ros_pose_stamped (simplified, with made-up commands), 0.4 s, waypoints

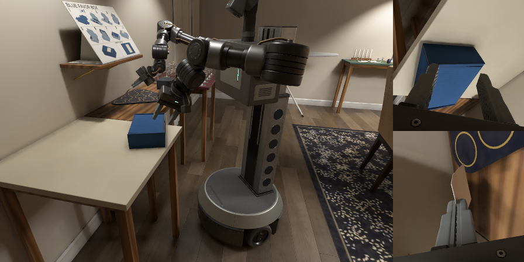R 569 -410 896, 72 -36 -59, -54 24 -81, 0. L 544 251 924, 38 -41 -83, 89 -7 44, 50. Base. Camera 709 1022 1242, -33 -84 -43, -93 36 1
right_pose: {position: {x: 0.5688, y: -0.4102, z: 0.8955}, orientation: {x: -0.480, y: 0.752, z: -0.388, w: 0.232}}
right_gripper: {position: 0.0001}
left_pose: {position: {x: 0.5436, y: 0.2509, z: 0.9235}, orientation: {x: 0.731, y: 0.617, z: 0.014, w: 0.291}}
left_gripper: {position: 0.0503}
base: {forward: 0.0000, left: 0.0000, turn_left: 0.000}

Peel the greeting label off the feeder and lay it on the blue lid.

right_pose: {position: {x: 0.5898, y: -0.3217, z: 0.8987}, orientation: {x: -0.502, y: 0.752, z: -0.361, w: 0.227}}
right_gripper: {position: 0.0000}
left_pose: {position: {x: 0.5431, y: 0.2506, z: 0.9241}, orientation: {x: 0.731, y: 0.616, z: 0.013, w: 0.291}}
